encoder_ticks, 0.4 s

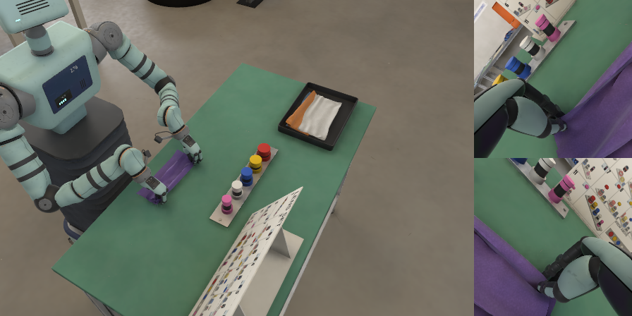R joints 33 18 -36 106 37 -109 87, 489 -85 13, 1 0 -100, 100 -8 1, 0, tips 13 26 104, 18 39 104, 3 38 106. L joints 32 26 -35 109 41 -99 75, 492 114 14, 3 0 -100, -100 8 -3, 0, tips 13 -32 105, 18 -43 106, 4 -43 106. Torso joints 256. Base. Camera 1078 -609 1103, -31 57 -76, 88 48 0
2424,2258,1633,3253,2469,805,3033,0,13,26,104,18,39,104,3,38,106,2409,2349,1649,3287,2516,918,2901,0,13,-32,105,18,-43,106,4,-43,106,256,0,0,2048

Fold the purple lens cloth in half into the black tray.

2424,2254,1642,3269,2476,783,3035,0,13,37,101,17,33,101,4,34,104,2412,2348,1653,3303,2523,897,2914,0,14,-44,101,17,-36,103,4,-38,104,256,0,0,2048
